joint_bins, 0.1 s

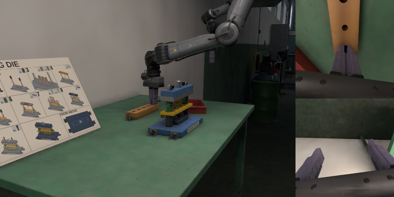R joints 48 73 -84 133 -71 -32 144, 245 -306 1067, 0 0 -100, 0 100 0, 94. L joints 15 10 -2 65 -42 -75 -75, 483 275 893, 0 0 -100, 90 -43 0, 5. Torso joints 678. Base. Camera 139 1605 1160, 27 -95 -18, -96 -27 0

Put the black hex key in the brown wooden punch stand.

128 128 128 128 128 128 128 255 128 128 128 128 128 128 128 50 128 128 128 128
